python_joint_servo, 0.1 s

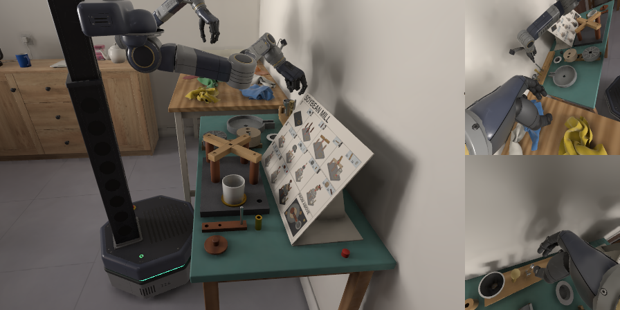R joints 18 79 -76 61 32 -89 106, 695 -179 929, 29 11 -95, 48 -88 4, 29, tips 15 25 124, 24 69 126, 6 68 125, -10 40 66, -21 39 60. L joints 62 94 -56 95 113 -89 -22, 442 208 1100, 0 0 -100, -45 89 0, 40, tips 15 -19 124, 24 -74 125, 7 -74 125, -10 -40 66, -21 -39 60. Torso joints 517. Base. Camera -42 -1138 1301, 35 78 -51, 91 -41 -1
right.servo_j([0.312, 1.385, -1.330, 1.066, 0.552, -1.556, 1.848])
right.gripper.move(0.029)
right.move_thumb(0.015, 0.025, 0.124)
right.move_index(0.024, 0.069, 0.126)
right.move_middle(0.006, 0.068, 0.125)
right.move_ring(-0.010, 0.040, 0.066)
right.move_little(-0.021, 0.039, 0.060)
left.servo_j([1.073, 1.638, -0.980, 1.656, 1.973, -1.552, -0.381])
left.gripper.move(0.040)
left.move_thumb(0.015, -0.019, 0.124)
left.move_index(0.024, -0.074, 0.125)
left.move_middle(0.007, -0.074, 0.125)
left.move_ring(-0.010, -0.040, 0.066)
left.move_little(-0.021, -0.039, 0.060)
torso.move(0.517)
base.move(0.000, 0.000, 0.000)

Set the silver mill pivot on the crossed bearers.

right.servo_j([0.258, 1.364, -1.337, 0.996, 0.517, -1.549, 1.907])
right.gripper.move(0.028)
right.move_middle(0.006, 0.068, 0.126)
right.move_ring(-0.011, 0.040, 0.066)
right.move_little(-0.021, 0.039, 0.059)
